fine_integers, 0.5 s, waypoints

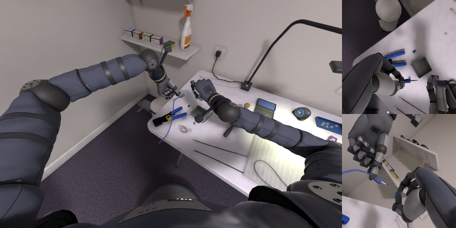R 561 -166 940, 72 10 -69, 62 35 70, 0, tips 18 35 106, 19 56 108, 7 45 63, -10 43 56, -22 42 51. L 538 -90 936, -32 -74 -59, -61 -31 73, 0, tips 14 -41 124, 17 -53 126, 7 -45 62, -10 -43 56, -22 -42 51. Base. Head -6 52. Camera 126 -8 1319, 62 -6 -78, -10 -100 0
56084,-16583,93996,13453,20390,6904,0,1783,3536,10620,1860,5575,10771,678,4464,6317,-1018,4283,5609,-2206,4155,5112,53831,-9017,93569,20001,-9197,263,0,1373,-4098,12417,1665,-5295,12562,653,-4550,6239,-1022,-4303,5617,-2224,-4199,5093,0,0,0,-986,9015

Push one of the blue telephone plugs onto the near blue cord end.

55564,-14593,93727,13650,19973,7019,56,1862,4229,10301,1988,4940,10383,675,4466,6309,-1027,4299,5577,-2156,4155,5156,53824,-8980,93580,19997,-9200,264,0,1650,-5187,12033,1813,-4168,12133,652,-4552,6231,-1032,-4317,5603,-2187,-4203,5084,4,0,0,-979,9016
